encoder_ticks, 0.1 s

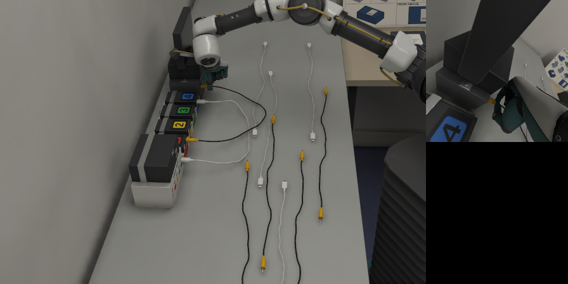R joints -39 132 51 -69 76 -75, 475 -639 890, 3 -2 -100, -54 -84 0, 0, tips 15 41 107, 19 53 109, 7 44 64, -10 42 57, -22 42 52. Torso joints 193. Base. Camera 966 747 1815, -26 -75 -62, -92 38 -8
1603,3555,2624,1269,2911,1198,0,15,41,107,19,53,109,7,44,64,-10,42,57,-22,42,52,193,0,0,2048

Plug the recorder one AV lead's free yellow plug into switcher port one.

1614,3554,2639,1255,2905,1209,2,17,32,107,18,62,108,6,44,74,-10,40,63,-22,40,57,193,0,0,2048
